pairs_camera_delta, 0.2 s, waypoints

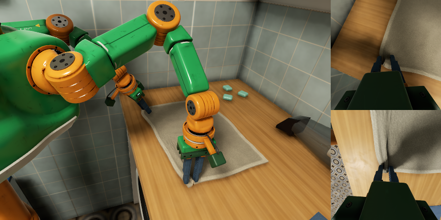R 68 181 522, -3 84 55, 97 -11 22, 17. L -78 -5 781, 33 51 79, 69 44 -57, 24. Camera 457, 4 -82 -56

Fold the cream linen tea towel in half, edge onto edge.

R: position x=+5 y=+2 z=+3 rotation rx=+0.0 ry=-0.1 rz=-0.1 grip=-6 | L: position x=+4 y=+5 z=-1 rotation rx=+0.1 ry=+0.2 rz=+0.2 grip=-9
